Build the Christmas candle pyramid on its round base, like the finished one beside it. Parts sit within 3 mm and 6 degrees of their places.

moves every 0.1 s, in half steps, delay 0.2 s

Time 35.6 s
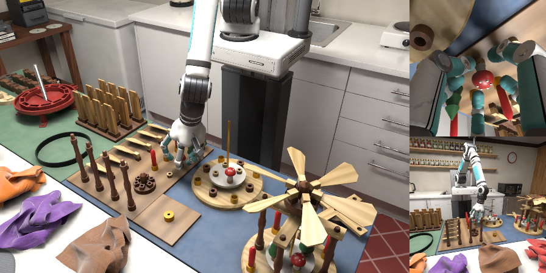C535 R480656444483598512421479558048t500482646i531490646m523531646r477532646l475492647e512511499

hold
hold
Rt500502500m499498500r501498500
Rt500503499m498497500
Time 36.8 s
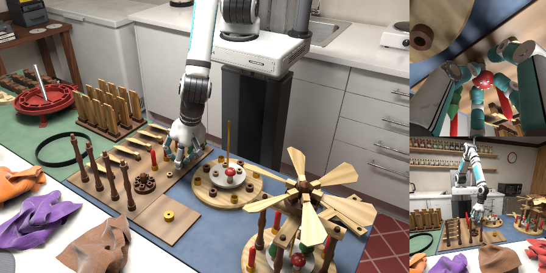C535 R480656444483598512421479558027t500492647i531490646m517523647r483523647l475492647e512511499

R499458502
R499434502
R501412504t500498501m501501500r499502500
R501404504500496500500r497503501
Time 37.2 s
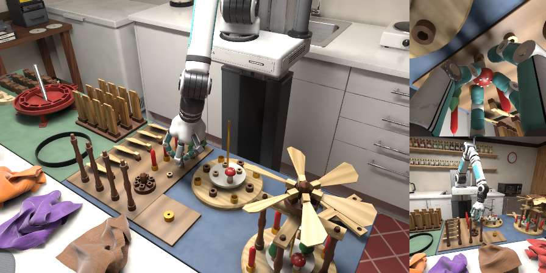C535 R480649444483598512421479558021t500495645i531490646m515521646r485521646l475492647e514506503

R503428503501492498500t500497502m502502501
R503470503501494498500r499501501
hold
hold
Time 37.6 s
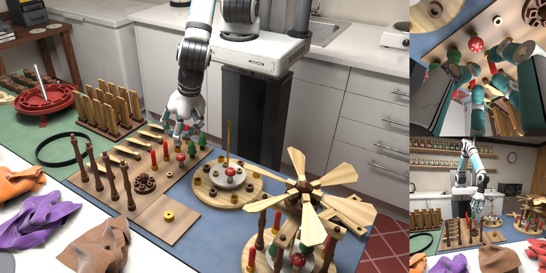C535 R481633445483598511419480555026t500492646i531490646m516522646r483523646l475492647e517499512

R500500506t500492500m506509500r494508500
R500500506
Rr495507500
hold
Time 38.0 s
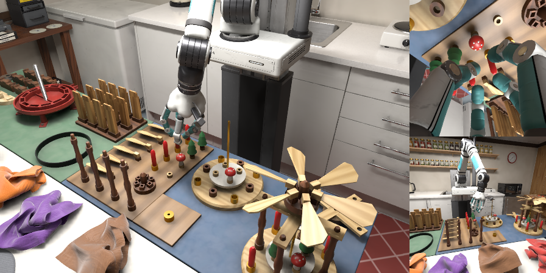C535 R481633445483598512419480554031t500490647i531490646m518524647r482524647l475492647e517499512

Rm501501500
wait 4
R501498504
hold
R499514502500502500500
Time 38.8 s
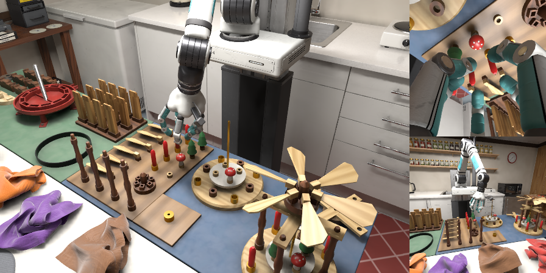C535 R481633445483598512419480554046t500484647i531490646m523531647r477531647l475492647e517499512

R499536502500504500500
R498554501499504502500
R499560504
R501548504500502500500
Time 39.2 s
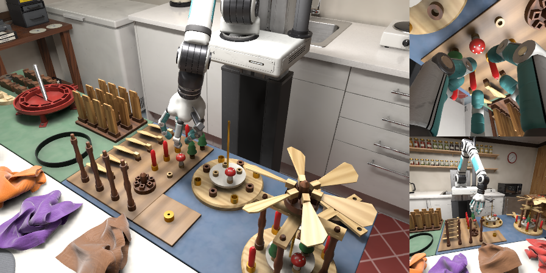C535 R481638444484598512420480556046t500484647i531490646m523531647r477531647l475492647e516501510

R501528504
R499512504
hold
hold
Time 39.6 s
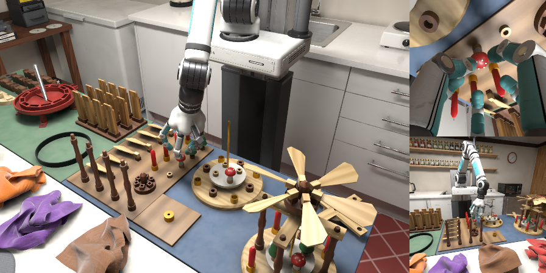C535 R480647444483598513421479557046t500484647i531490646m523531647r477531647l475492647e514506504

hold
R501514502
R501528502
R499538502
R499538502498500501500
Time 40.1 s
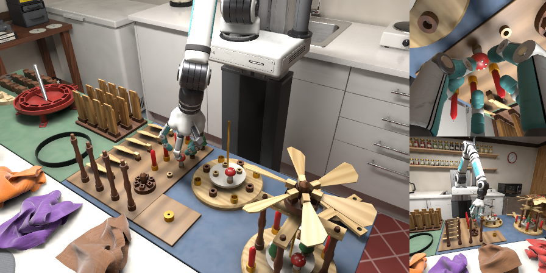C535 R480649445483598513420479557046t500484647i531490646m523531647r477531647l475492647e514507502

R501530504
R501518504
R501508504
hold
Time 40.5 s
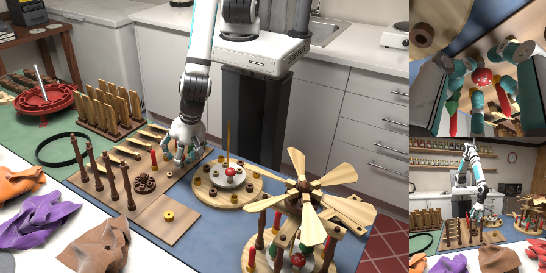C535 R480656444483598512421479557046t500484647i531490646m523531647r477531647l475492647e512510499

hold
hold
Rt500508500m494492500r506492500
hold
hold
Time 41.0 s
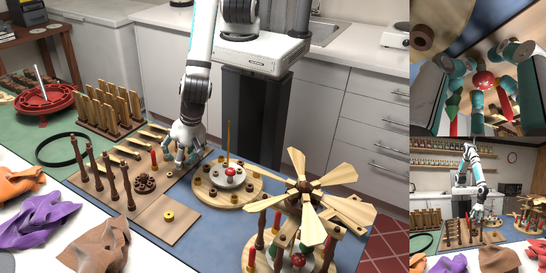C535 R480656444483598512421479557045t500484647i531490646m522531647r477531647l475492647e512511499

hold
Rm499498499
Rt500502499m498497499r502497499
Rt500503498m497496498r503496498
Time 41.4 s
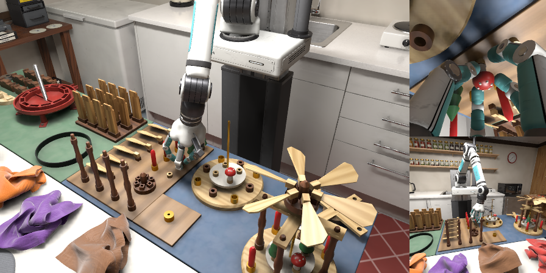C535 R480656444483598512421479557030t500491647i531490646m518524647r482524647l475492647e512511499

Rt500504497m497495498r504496498
Rt500504497m497495498r504496497
Rt500505497m496495498
hold
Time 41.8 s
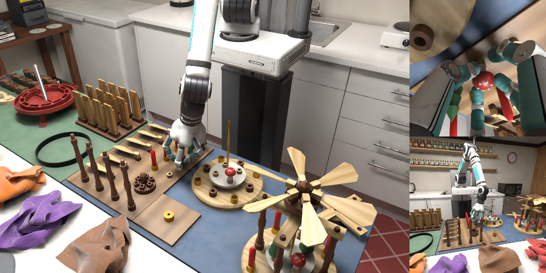C535 R480656444483598512421479557028t500491646i531490646m517523647r483523647l475492647e512511499

hold
R499492502
R499480502
R501458504
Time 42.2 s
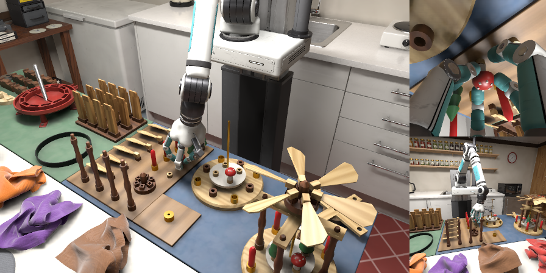C535 R480656444483598512421479557028t500491646i531490646m517523646r483523646l475492647e513510499

R501436504
R501414504
R501404504501498498500
R505416504501488496500
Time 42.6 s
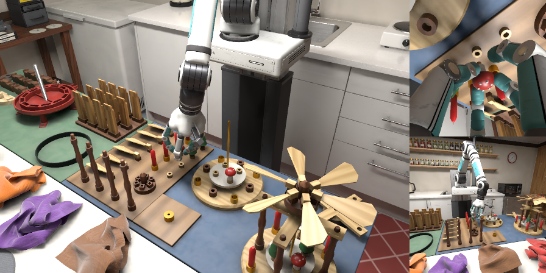C535 R480643444483598511421479557028t500491646i531490646m517523646r483523646l475492647e515503506

R511438505502474494500
R519468507502458492500
R524492509503446490500
R528506510501438490500
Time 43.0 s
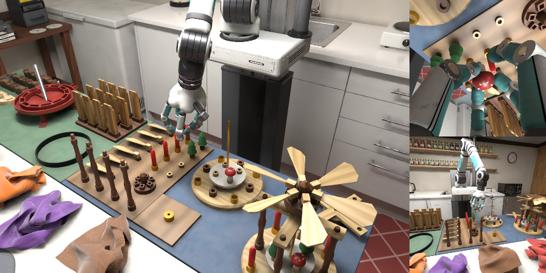C535 R483629445485598509410483541028t500491646i531490646m517523646r483523646l475492647e518497516

R528508510499436489500
R528508512498436491500
R528508510498434493500
R529508508498434493500
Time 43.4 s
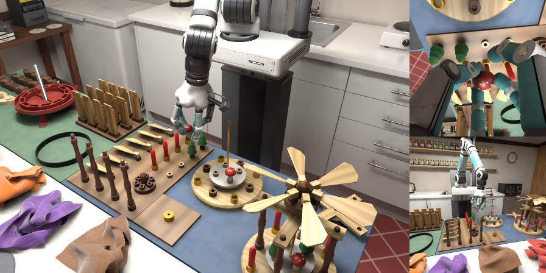C535 R489630446489599503401489495028t500491646i531490646m517523646r483523646l475492647e520495519

R528510510498434493500
R530510511495434495500
R530508511495434496500
R528506510495436496500
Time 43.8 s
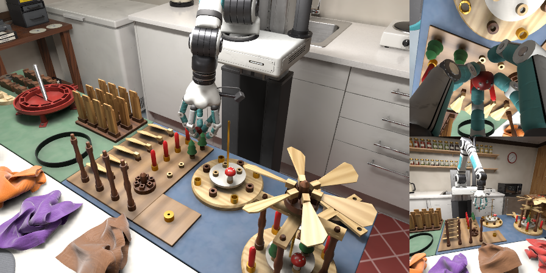C535 R495632447494600496415493448028t500491646i531490646m517523646r483523646l475492647e521493521

R528508510494436498500
R528510510492434500500
R528508510492434500500
R528506504491434502500
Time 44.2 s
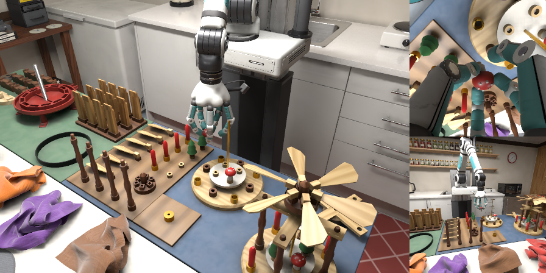C535 R502634449498599490449490415028t500491646i531490646m517523646r483523646l475492647e523492523

R526506495491434502500
R524506476489436503500
R522508460489440503500
R515522461491452504500
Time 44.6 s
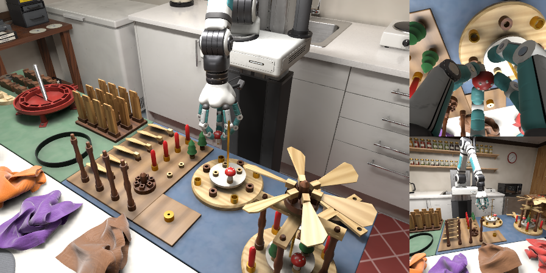C535 R507635446503599483495483402028t500491646i531490646m517523646r483523646l475492647e523492523

R510536472495466505500
R506536485495482503500
R502528499498494501500
R501514504
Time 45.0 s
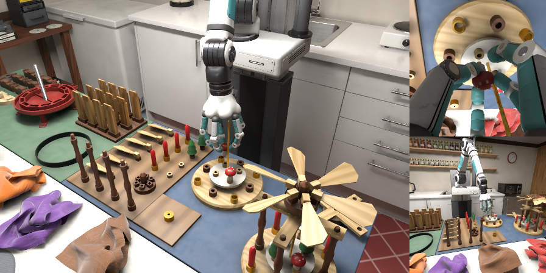C535 R510642439506598480522479405028t500491646i531490646m517523646r483523646l475492647e522497515

hold
R501500502
hold
hold
hold
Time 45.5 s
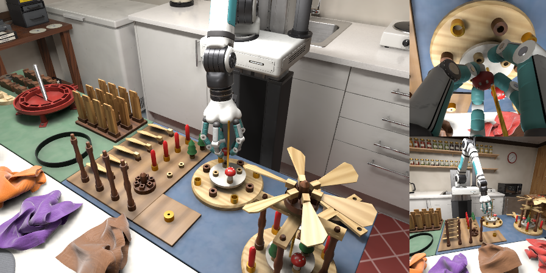C535 R510644439506598480522479405028t500491646i531490646m517523646r483523646l475492647e522497513

hold
R499502504499500498500
R499504504495500495500
R499504504495500495500
R501502502497500497500
R501504502
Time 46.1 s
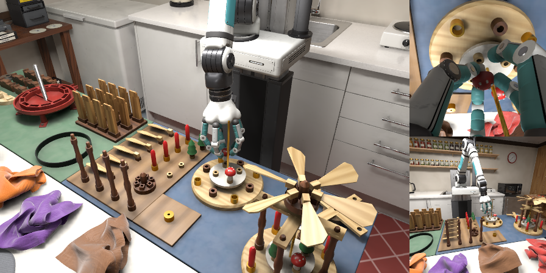C535 R510644439508597478521477405028t500491646i531490646m517523646r483523646l475492647e521498513

R501506504
R499506504
R501506504
R501506502
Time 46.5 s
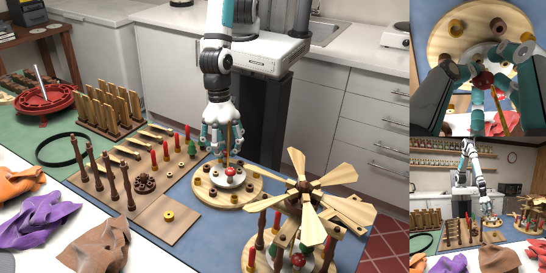C535 R510645439509597477521476405028t500491646i531490646m517523646r483523646l475492647e521498513

R501506502
R499508504
R499510504
R499508504
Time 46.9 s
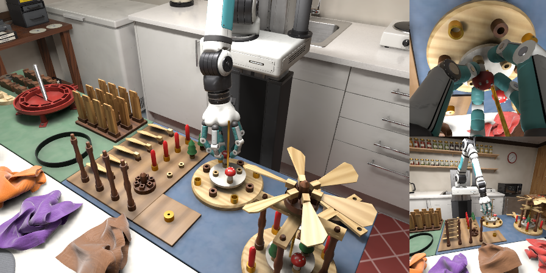C535 R510646439509597477521476405028t500491646i531490646m517523646r483523646l475492647e520499511

hold
hold
R501500502t500494500m506508500r494508500
Rt500489499m505507498r495507498
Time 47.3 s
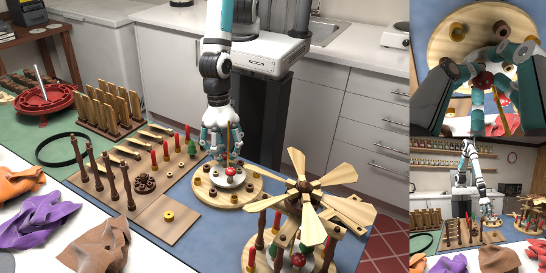C535 R510648439509597477521476405028t500491646i531490646m517523646r483523646l475492647e520499511

Rt500489499
Rt500492500m504506500r496506500
Rt500498501m502504501r498503502
Rt500501501m501502501
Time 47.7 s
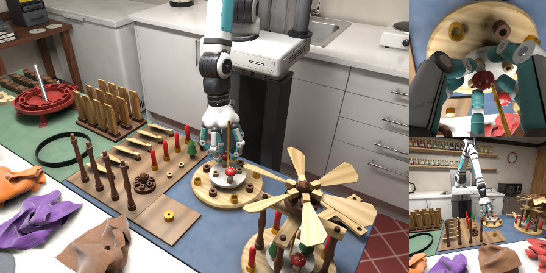C535 R510648439509597477521476405045t500481645i531490646m522529645r479529644l475492647e520499511

Rt500502501m499500501
hold
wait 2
R501488504t500490500i496502500m494492500r506491500l498500500
R499474504t500489500i497501500m495492500r506492500l497499500
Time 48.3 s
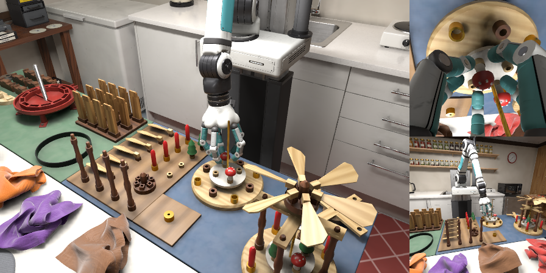C535 R510648439509597477521476405048t500481647i531490646m523531646r477532646l475492647e520499511

R493460509501502502500m496494500
R487456515505506505500
R474466524507514510500
R462482533508522517500
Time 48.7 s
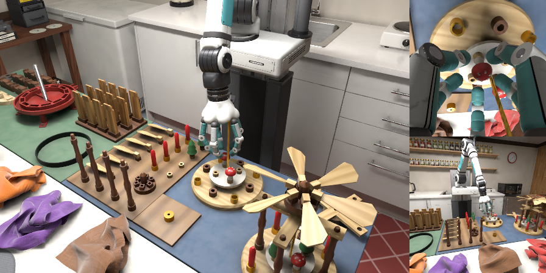C535 R509641440507597478520477405044t500471647i529491646m518524647r482524646l472491647e522495517

R453494541509526521500
R452500545510528524500
R449502546509528526500
R450502544507528525500
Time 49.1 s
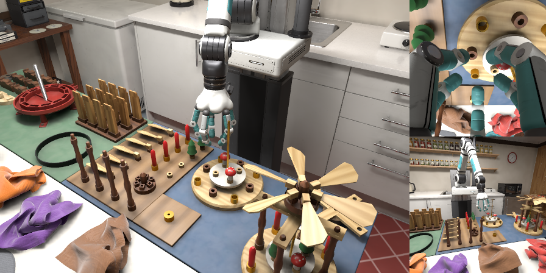C535 R500638447492598484507485401043t500470647i528491646m518524647r483524646l472491647e523493521

R455508541506524523500
R463512535505520520500
R476516524502514515500
R490516514502508509500
